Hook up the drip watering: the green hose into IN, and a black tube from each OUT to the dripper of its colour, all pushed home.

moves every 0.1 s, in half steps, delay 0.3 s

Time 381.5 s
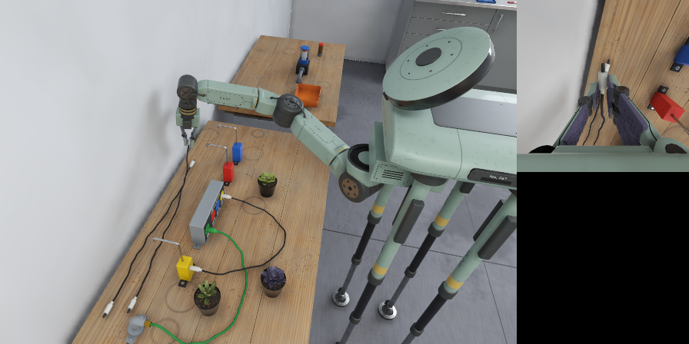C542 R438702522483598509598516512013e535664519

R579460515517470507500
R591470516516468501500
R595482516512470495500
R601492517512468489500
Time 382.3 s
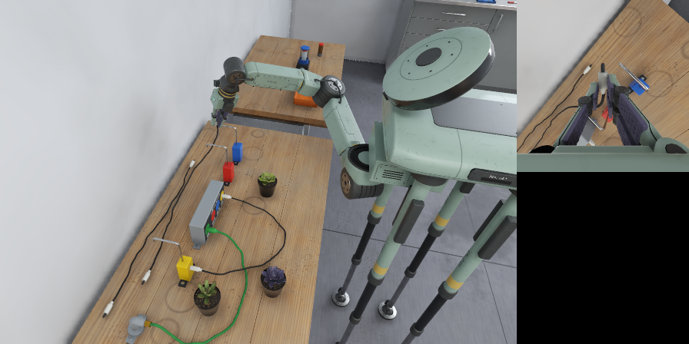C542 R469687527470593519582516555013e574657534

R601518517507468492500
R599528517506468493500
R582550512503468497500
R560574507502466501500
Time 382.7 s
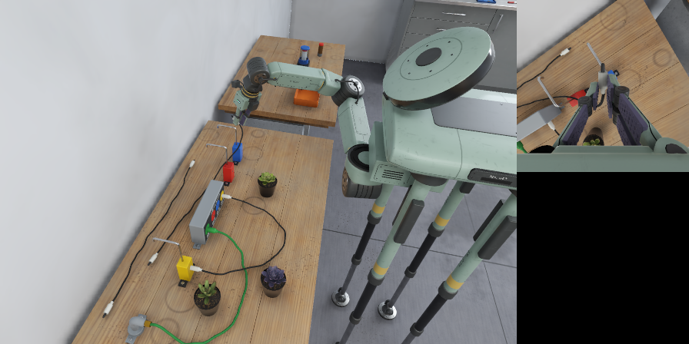C542 R493689531471594520565504576013e594660537

R530592503501466504500
R507602498500468506500
R493610494503470505500
R490604493503472505500
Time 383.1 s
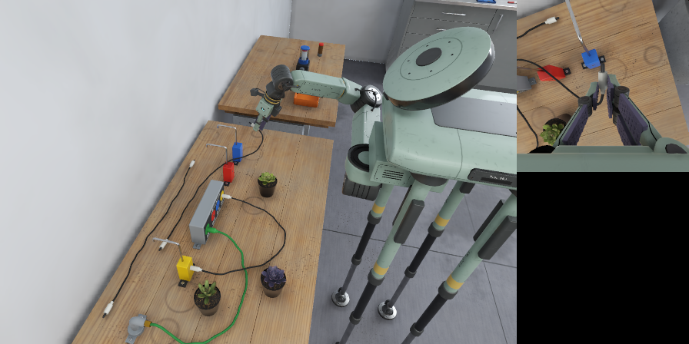C542 R506700532467593516548502588013e611675538

R492588493503478503500e510566501
R493562494504486501500
R495532496504492499500
R499512498
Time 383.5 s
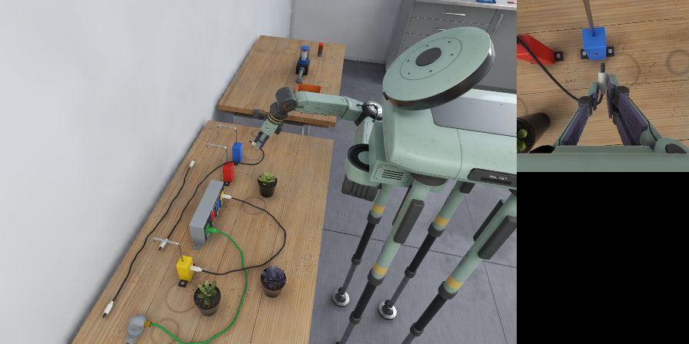C542 R505724531461591509526502597013e615692539

hold
hold
hold
hold
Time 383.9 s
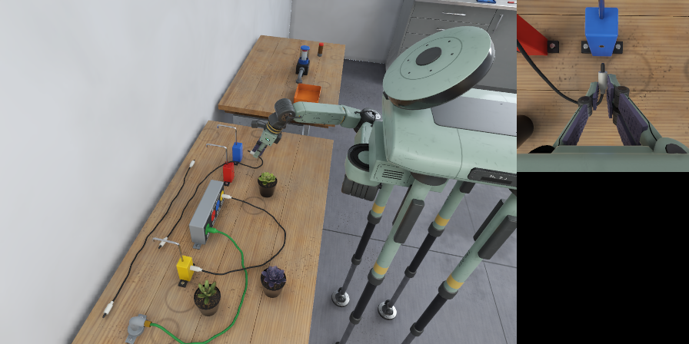C542 R504729530460591509522500597013e615694539

hold
R496498501506502487500
R492496500514504475500
R488496497516506467500
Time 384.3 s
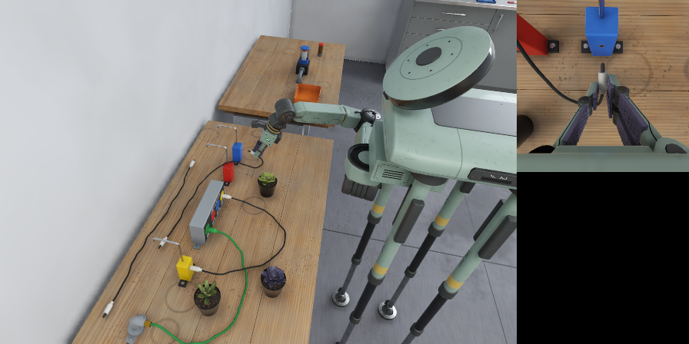C542 R504729530461591509522500597013e615694539

R490496497516506467500
R490494499516504467500
R488492499518504468500
R486492498518506468500
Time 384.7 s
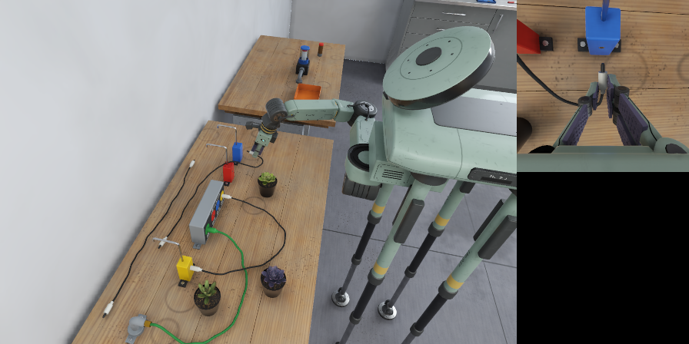C542 R502728530481596520524485596013e600681541

R486492498515506469500
R487496500509504482500
R487498502
R487500502
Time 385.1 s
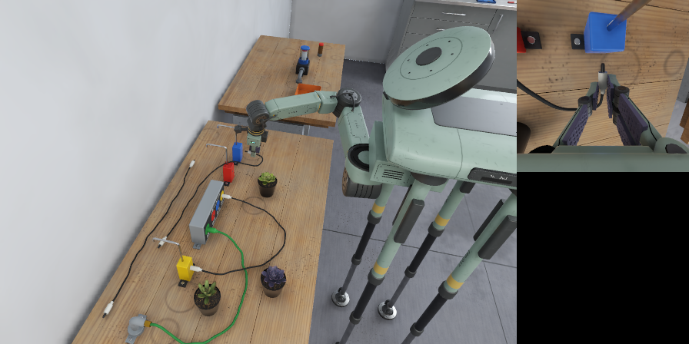C542 R499726530505595532522468592013e582670540

R487500502
R487500502
R489500503
R491500502
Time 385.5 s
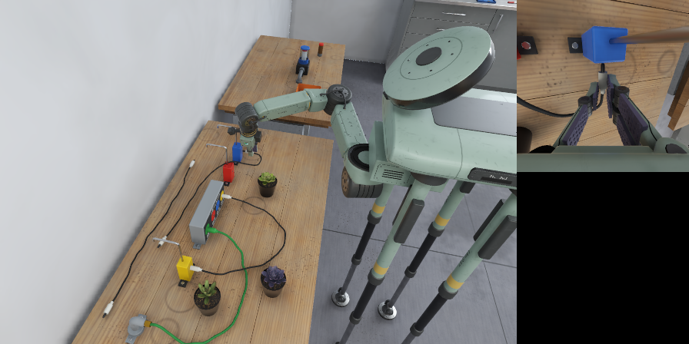C542 R497726530507594533522466591013e578669539

hold
hold
R489500503
R482500505
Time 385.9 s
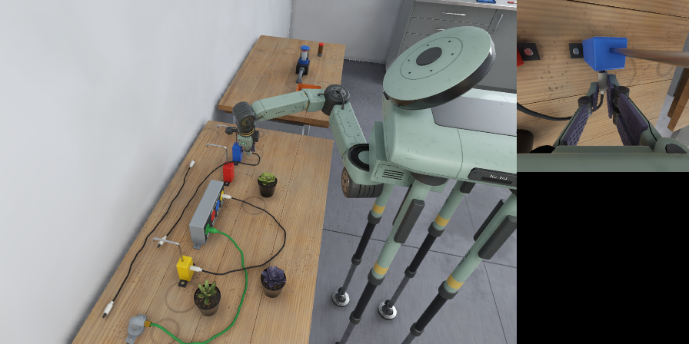C542 R495726531508594533522466591013e576669539

R480500505
R476500505
R471500506
R469500507
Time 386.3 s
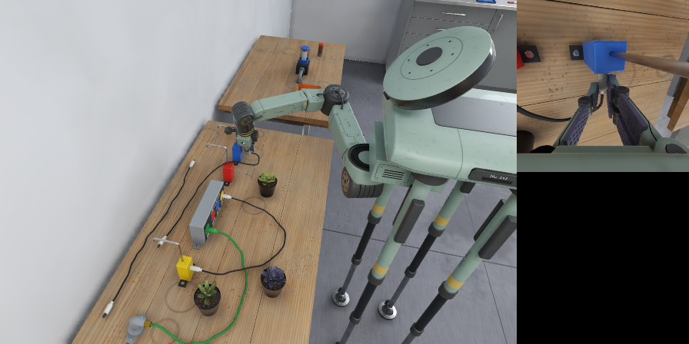C542 R494726531509594533522466591013e574669539

hold
hold
R482500505
R491500504
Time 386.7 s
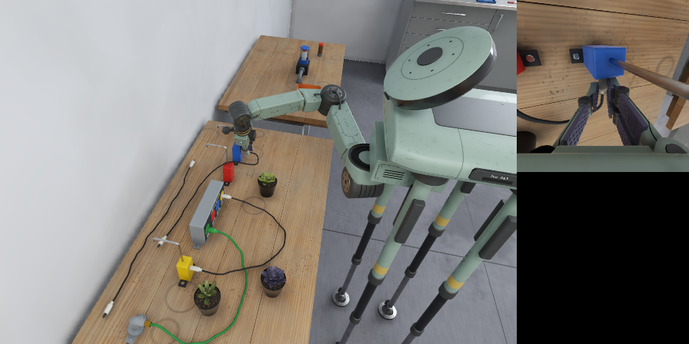C542 R493726531511594532522466591013e572669538

R498500501
R502500499
R502500499
hold
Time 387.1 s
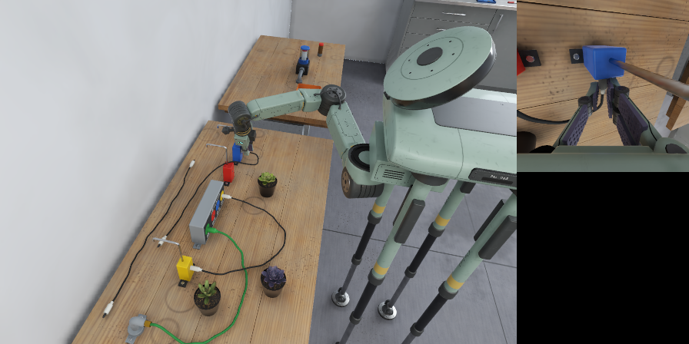C542 R493726531509594533522466591013e574669538

hold
R501496498500498500515
R499490498
R501472490500500500500
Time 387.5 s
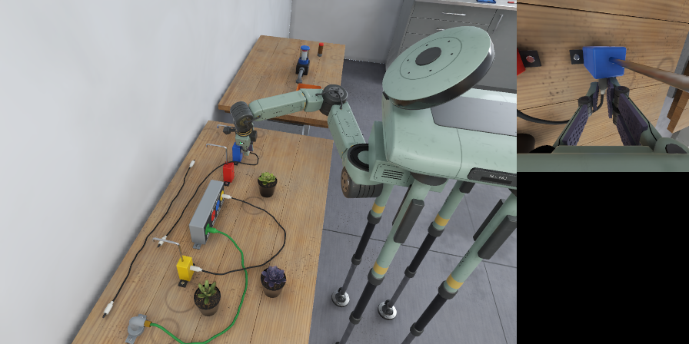C542 R493726531507594533522466591013e575669539

R501456484500500500500
R498432472498490501500e498476491
R492412464496480501500
R485406460493474504500
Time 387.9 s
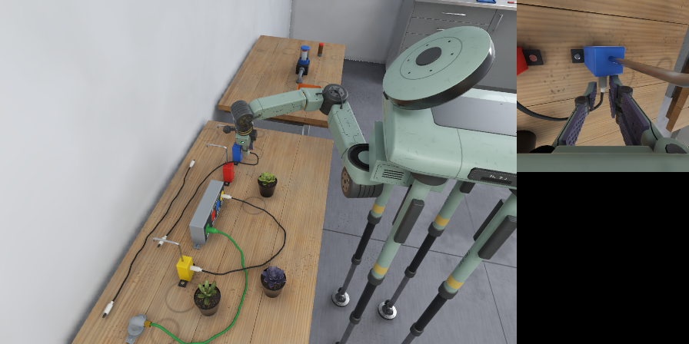C542 R493721529507594533522466591028e574666538

R477408458491472510500
R468426453490472514500
R461438443489472516500
R455456435491472518500
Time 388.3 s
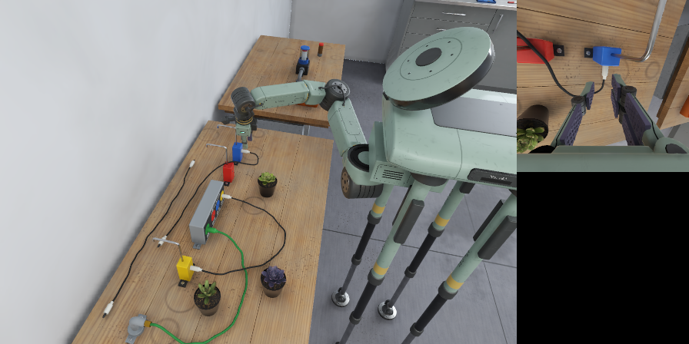C542 R491704522500595530509470595028e574660535

R452468430491470518500
R451480427491470516500
R449488425491470516500
R446494420494468513500
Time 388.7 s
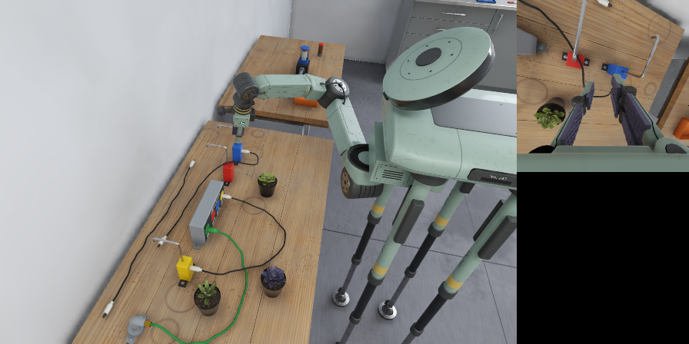C542 R482692509483596522492477597028e570659534

R445496419498468508500
R445498419501470504500e432504476
R444500415501468502500
R444500413502468501500
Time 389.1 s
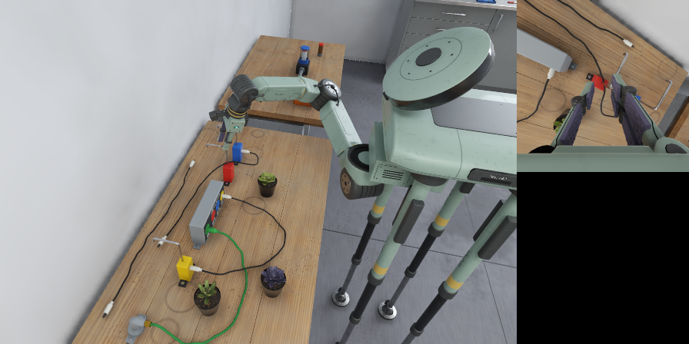C542 R470689491469595511469479593028e560661532

R446500415504468501500
R444504415504468501500
R443510417503468503500
R445522417503470503500
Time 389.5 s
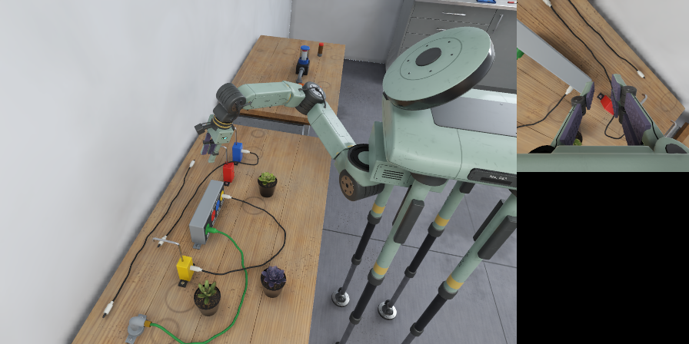C542 R458689473467594505449478583028e544661524

R448534420503470503500
R452550423503468503500
R454562430503470503500
R459576440503472503500
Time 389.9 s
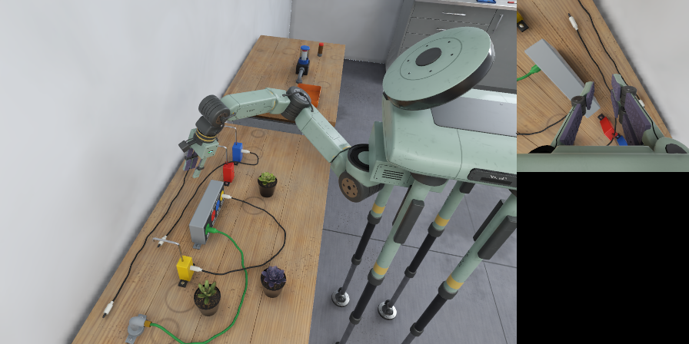C542 R446694455466594500431475568028e530662514

R467584451505472504500
R472594461507474504500
R479596467507476504500e478554491
R486580477505480504500
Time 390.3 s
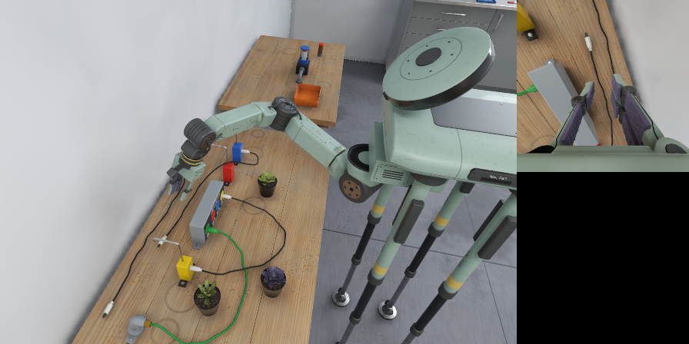C542 R438707443465594496420472553028e521670508

R490560485504486501500
R496528493502494501500
R499510498
hold
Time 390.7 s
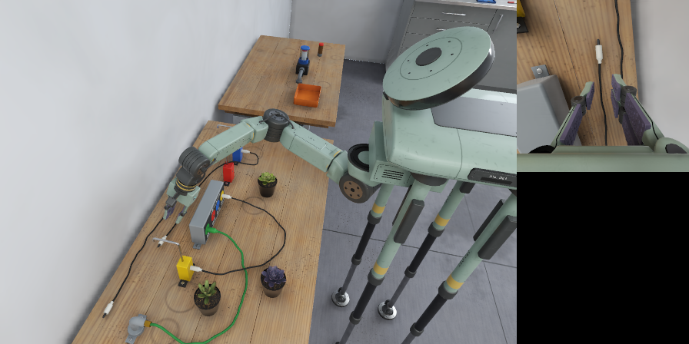C542 R434725436464593494413468538028e517678505

hold
R490504491501500490500
R479510479504500480500
R472516473505500470500
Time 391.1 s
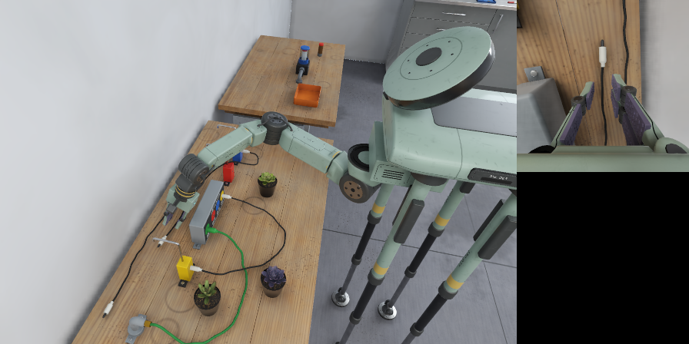C542 R434727436464593494413468537028e517679505

R472520473506500466500
R474526474506500464500
R478532477505500468500
R486532485504500478500
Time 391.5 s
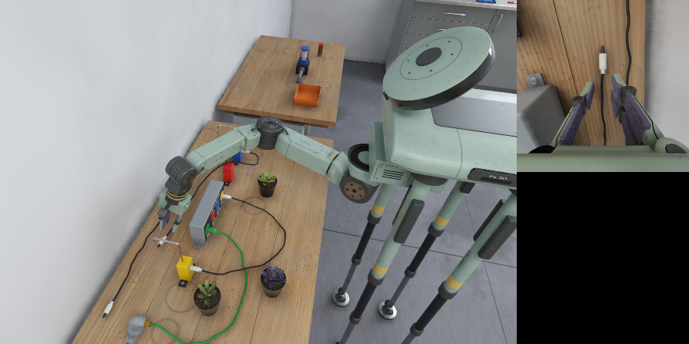C542 R429730432480598497408482536028e508680490

R493528494503500490500
R498516499
R500506500
hold
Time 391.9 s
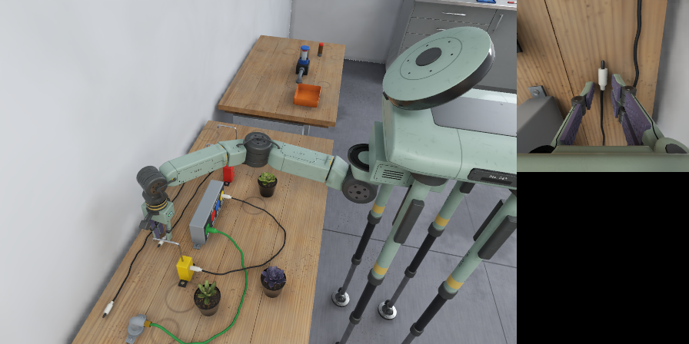C542 R425736427500600500406500535028e502683475

hold
R500500500500500500472
hold
hold
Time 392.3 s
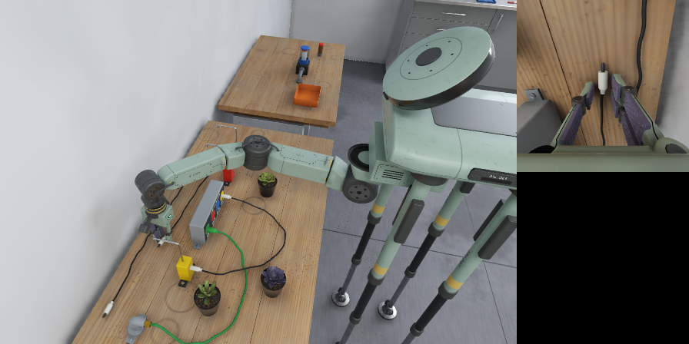C542 R425737427500600500406500535028e502683475

hold
hold
hold
hold
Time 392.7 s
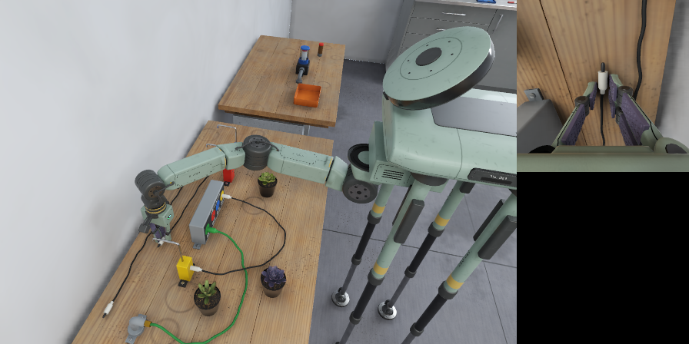C542 R425737427500600500406500535014e502683475

hold
R500496500
R506474502500502500500
R515452506500504500500
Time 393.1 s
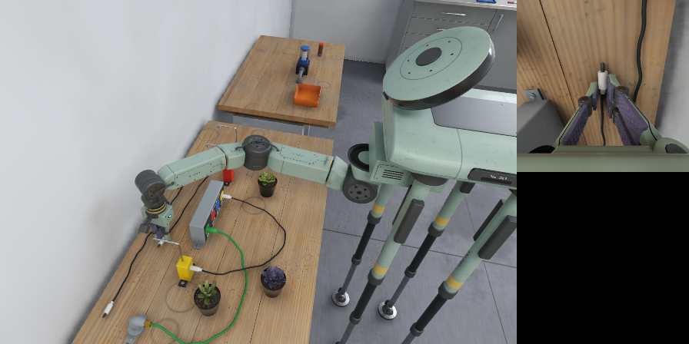C542 R425737427500600500406500535013e502683475

R534442525499510504500
R548444550498516506500
R541444574497518510500
R526446589499520512500
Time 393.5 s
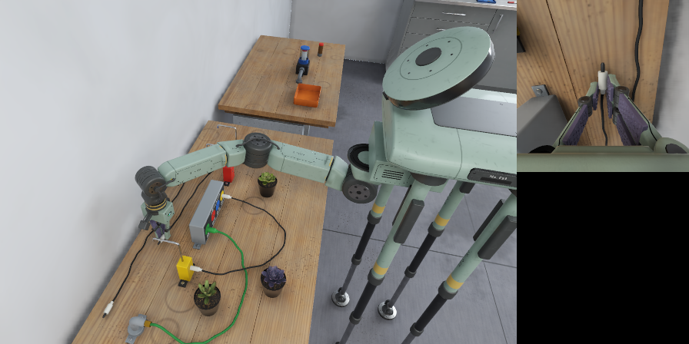C542 R429729429499600500408499539012e504679480

R514448596498522514500
R507450596499522516500
R505448595499522518500
R504450593501524519500
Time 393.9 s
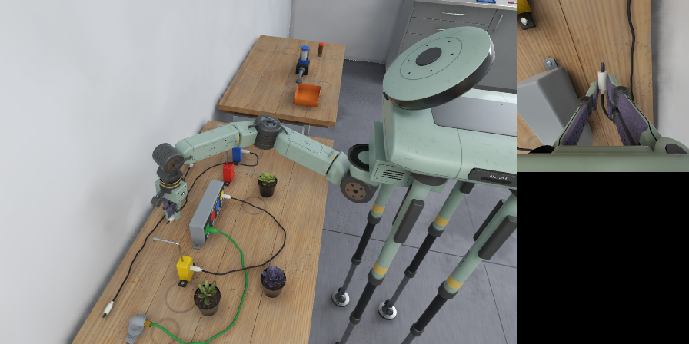C542 R435718447489599500415491552012e514672499

R503450595501524519500
R503450595501524519500
R503448597499524516500e548486541
R503450595500524513500e542490533
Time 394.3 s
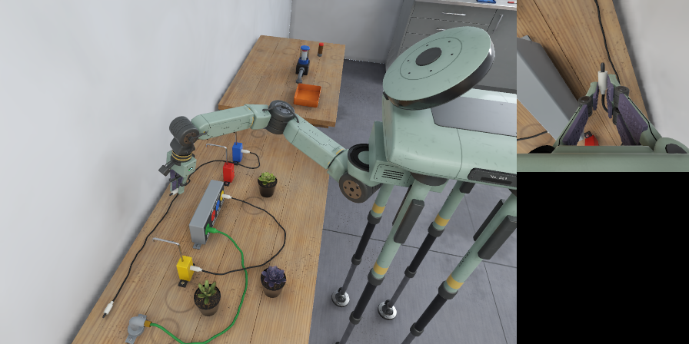C542 R436708464477597502425481564012e526667512

R503450597500524508500
R505448597500526506500
R514450596499526504500
R524452588497526503500
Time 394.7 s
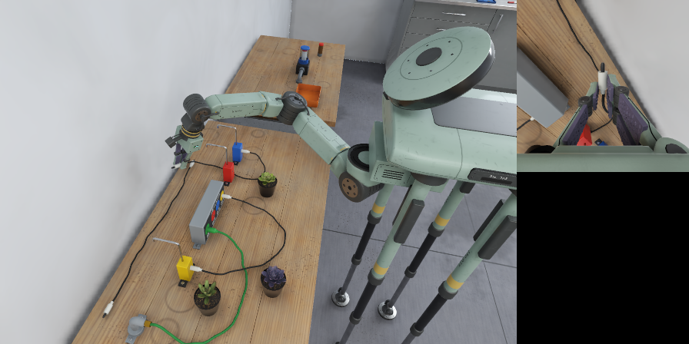C542 R437697485467594507440473576012e536664520

R551466554496526501500
R575486516494524500500
R584508470492524500500
R576528441490524499500
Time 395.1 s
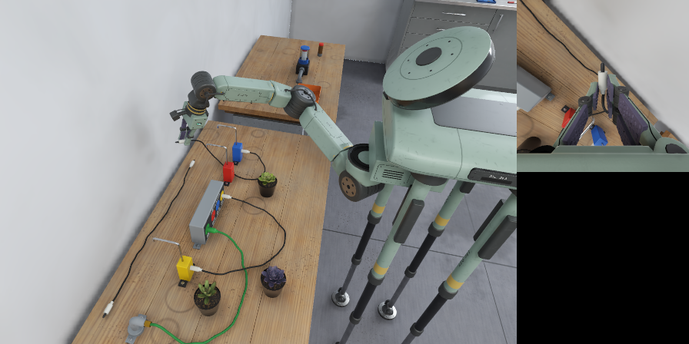C542 R441687504466593511456474586012e544660524

R569538420487524500500
R563540419485522502500
R565540415484522504500
R562540416487522502500
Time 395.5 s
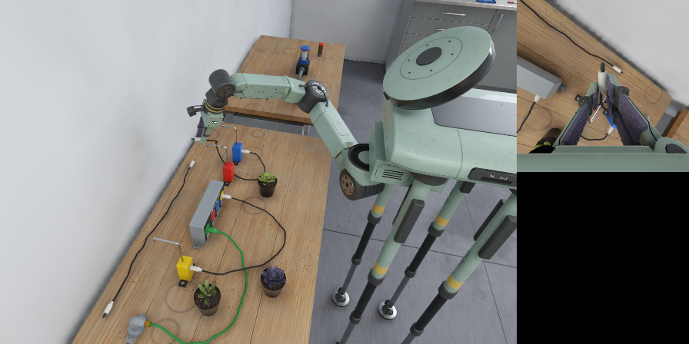C542 R457689497467594512473478594012e555660530

R560540416487522502500
R563540414488522505500
R562542416490520505500
R562544418490520505500e491500495
